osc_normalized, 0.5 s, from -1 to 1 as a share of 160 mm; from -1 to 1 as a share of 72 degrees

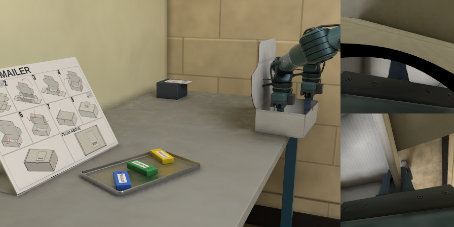R 337 -168 32, 1 2 -100, -19 -98 -2, 18. L 432 -32 15, 0 -1 -100, -18 -98 1, 0. Base. Camera 374 1491 416, 28 -93 -24, -96 -29 0

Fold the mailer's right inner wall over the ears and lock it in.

[-0.001, -0.002, -0.012, -0.001, -0.003, 0.003, 0.99, 0.000, 0.000, 0.000, 0.000, 0.000, 0.000, 0.99, 0.000, 0.000, 0.000]
